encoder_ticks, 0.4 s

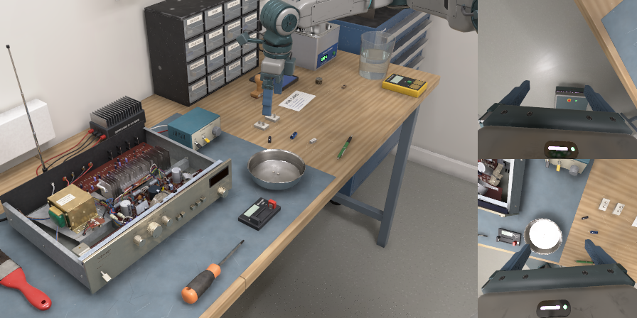R joints -7 80 113 77 -85 47, 433 -527 197, 4 -1 -100, -41 -91 -1, 110. L joints 44 0 62 0 -106 0, 725 239 88, 0 0 -100, 0 -100 0, 110. Torso joints 861. Camera 655 524 768, -10 -81 -58, -99 13 -1
1969,2962,3336,2921,1079,2586,110,2550,2049,2751,2048,844,2047,110,861

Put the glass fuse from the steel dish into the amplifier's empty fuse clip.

2033,2761,3319,2760,943,2675,110,2550,2049,2750,2048,845,2047,110,861
